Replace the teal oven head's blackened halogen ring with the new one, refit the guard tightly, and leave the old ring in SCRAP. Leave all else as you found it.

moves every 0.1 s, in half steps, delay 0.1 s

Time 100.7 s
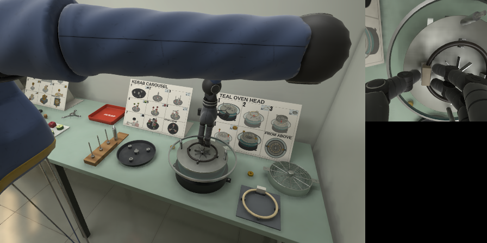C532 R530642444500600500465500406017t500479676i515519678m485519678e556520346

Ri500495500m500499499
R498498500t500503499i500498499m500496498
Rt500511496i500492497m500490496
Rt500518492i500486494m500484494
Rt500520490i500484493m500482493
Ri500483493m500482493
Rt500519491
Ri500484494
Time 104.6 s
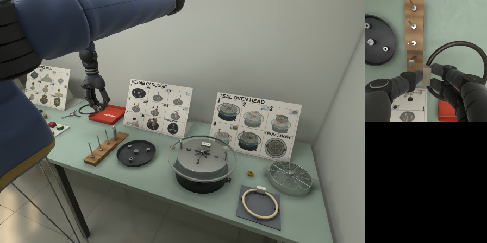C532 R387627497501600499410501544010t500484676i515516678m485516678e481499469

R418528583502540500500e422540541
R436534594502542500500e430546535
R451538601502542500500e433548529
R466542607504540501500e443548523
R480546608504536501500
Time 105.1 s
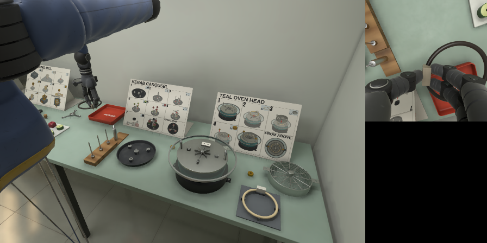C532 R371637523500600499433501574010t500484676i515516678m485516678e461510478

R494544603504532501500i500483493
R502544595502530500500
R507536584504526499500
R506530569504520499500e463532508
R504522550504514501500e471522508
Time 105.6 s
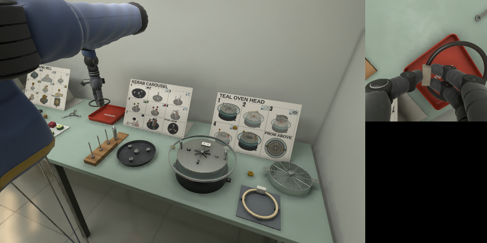C532 R371647547500600499454501589010t500484676i515516678m485516678e448521482

R503514538502510500500
R503508521502506499500
hold
hold
R500498498502500500500
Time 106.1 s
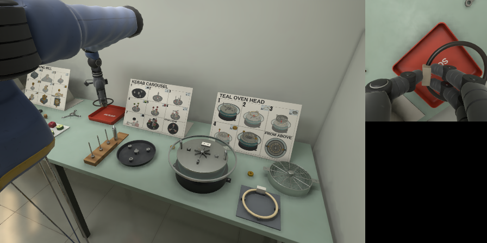C532 R372650552500600499459501591010t500484676i515516678m485516678e445523483

R500498498
R506510493
R515526487
R523542481
R527552480
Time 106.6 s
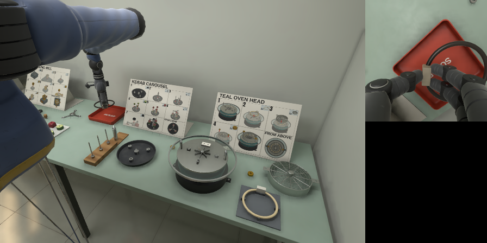C532 R375655550500600500459500591010t500484676i515516678m485516678e448527482

R523552483502500500500
R514548485e507530496
R506540491
R501530496
R499518498
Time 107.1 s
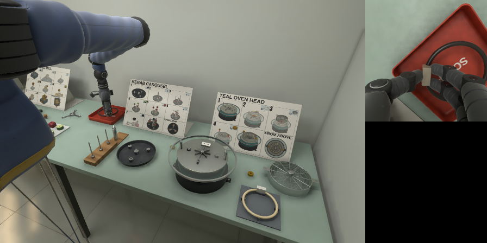C532 R379668547500600500459500591010t500484676i515516678m485516678e451534480

hold
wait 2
R499498498
R497500497
R497502497
R496506499
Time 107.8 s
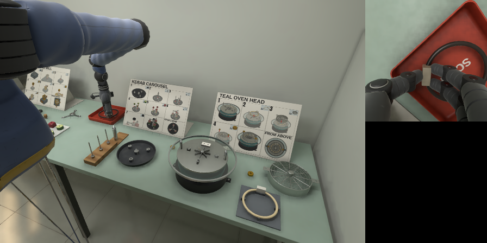C532 R379669547500600500459499591010t500484676i515516678m485516678e451535480

R498508500
R499508498
R499508498
R497510497
R499496498
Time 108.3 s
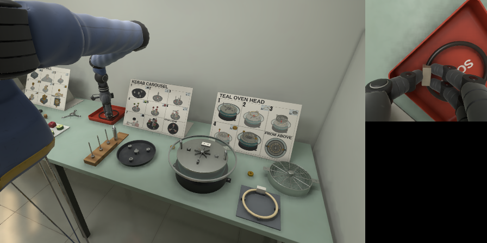C532 R379671547500600501459499591009t500484676i515516678m485516678e450536480

R499496498
hold
hold
hold
hold
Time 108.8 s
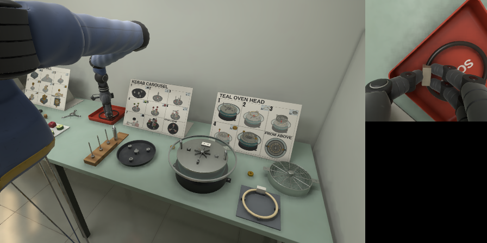C532 R379671547500600500459500591009t500484676i515516678m485516678e451536480

Rt500513495i500487495m500487496
Rt500504499i500496499m500496499
R499496498t500499500i500501500m500501500
R499492498t500498500i500502500m500502500
R498472500502496500500t500497499i500503499m500503499
R498448500504490499500t500496499i500504499m500505499
R499418498504486499500t500494500i500505500m500506500
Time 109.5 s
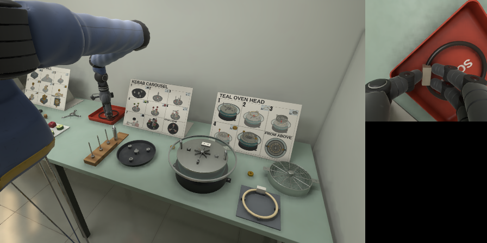C532 R379667547500600502457498590016t500480676i515519678m485519678e453533480

R498398493506482499500m500504500e522426501
R496384481507476498500t500497501
R495382462507472496500
R493398433507472496500e543426486
R493420408507472496500e548434481
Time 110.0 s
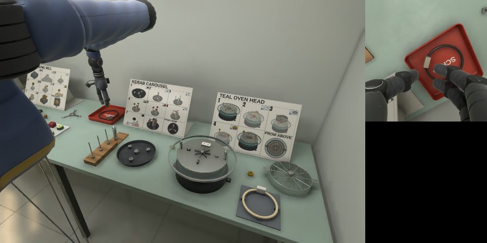C532 R378640542501600509439493579026t500475676i515524678m485524678e463511478

R490442389507474496500e542446481
R492460379505476495500e537460482
R501468375505476495500e540468481
R515470378505474495500e540470479
R536474383506472493500e554468472
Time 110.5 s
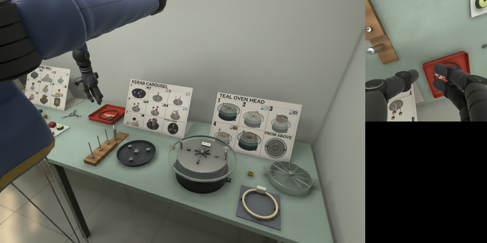C532 R378627511502598518422490562026t500475676i515524678m485524678e474498472

R557478392506472493500e566474464
R577482403506474493500e581476454
R592484417506474493500e590478443
R604488428506476491500e605484432
R609490440504478491500e606494425
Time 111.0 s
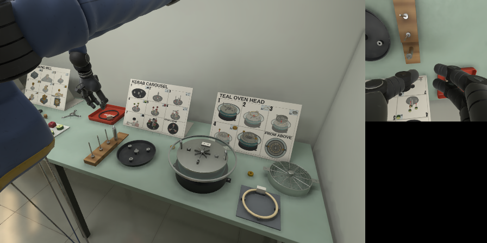C532 R394622488502597525410491542026t500475676i515524678m485524678e489492462

R612492446502478490500e607492415
R612494446502478490500e605496406
R610494446501478488500e604498400
R610494446499480487500e602504391
R609494448499480487500e598506382
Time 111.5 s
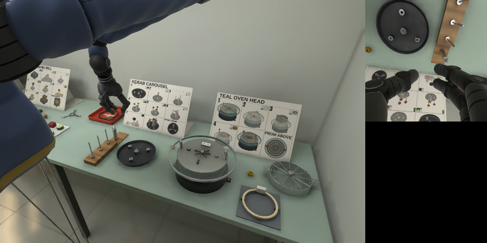C532 R428620471505595529402499520026t500475676i515524678m485524678e522490433

R612496446497480487500e594504372
R611496448497480485500
R609496448495480485500
R609498448494482484500e570514362
R609498448494482484500e563514357
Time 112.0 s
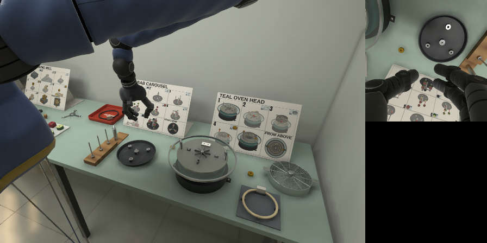C532 R459619457511595528401511501026t500475676i515524678m485524678e543492398

R609496448493480486500e555520347
R609498448493480486500e548526341
R607498449493480488500e536530342
R607498449491480487500e530534339
R606498451490480489500e520540340
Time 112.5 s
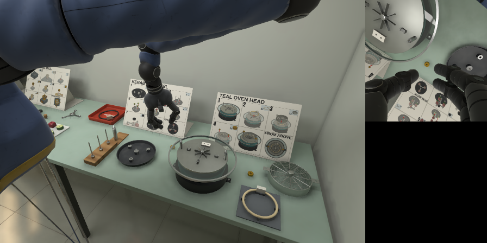C532 R489619443516596524404521481026t500475676i515524678m485524678e554498356

R604500453492478492500e508544348
R606502451492478492500e499552348
R609500450489476493500e491550356
R611500448489476495500e484552362
R613500451491476496500
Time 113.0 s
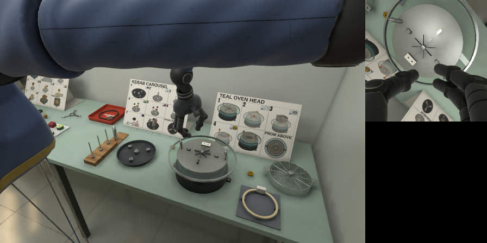C532 R519620429517597519412524459026t500475676i515524678m485524678e553511318

R613502449488474497500
R611502450488474499500
R613500451490474500500
R615500449490472500500
R613502449489472502500
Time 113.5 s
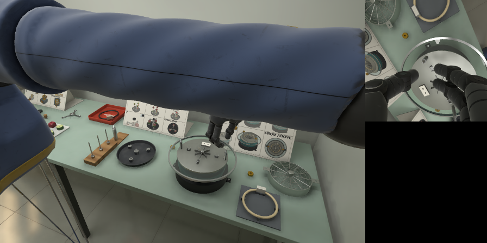C532 R550621414512598513424518437026t500475676i515524678m485524678e546521296

R611504450489472502500e489516477
R608518452489470502500e496510491
R603538457489468504500e502500507
R583562464489466504500
R559578477491468504500
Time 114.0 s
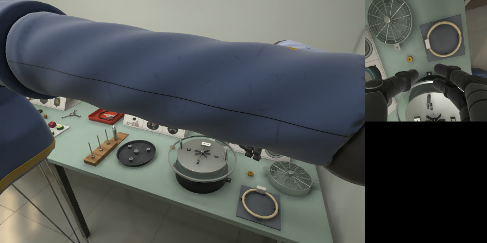C532 R578628401504600506445507417026t500475676i515524678m485524678e546523295

R532580485491474502500
R512572493494478501500
R500556498496484501500
R496542499498490501500
R496522501
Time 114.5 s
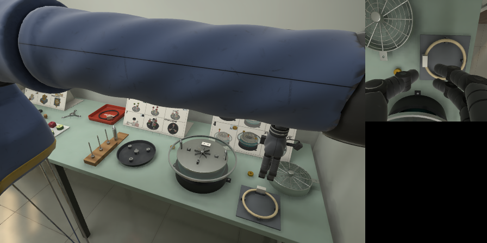C532 R585648398500600500463499407026t500475676i515524678m485524678e549519305

R496506499
hold
hold
hold
hold
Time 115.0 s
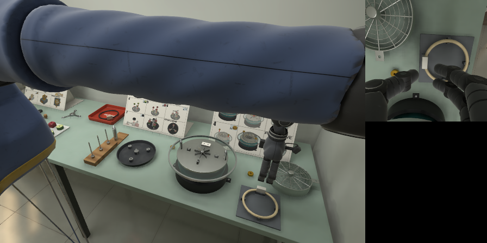C532 R585650398500600500464500407026t500475676i515524678m485524678e550519305

R500516500500498500500
R500536500
R502552500500498498500
R501558502502498499500
R500554500
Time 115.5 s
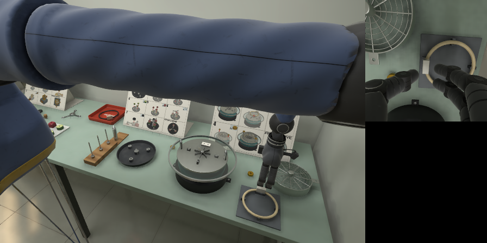C532 R586659399500600499465500406026t500475676i515524678m485524678e551519309

R499546498
R497534497
R497522497
R498508500
hold
